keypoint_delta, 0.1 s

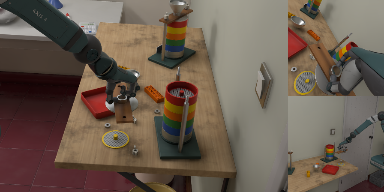R -32 647 936, 0 100 0, 87 0 49, 15, tips 17 25 107, 17 67 108, 6 44 63. Base. Camera 815, 3 55 83, 100 -5 0

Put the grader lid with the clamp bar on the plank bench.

R461535491512500506486500493t500505498i501493497m500500500 B500500500
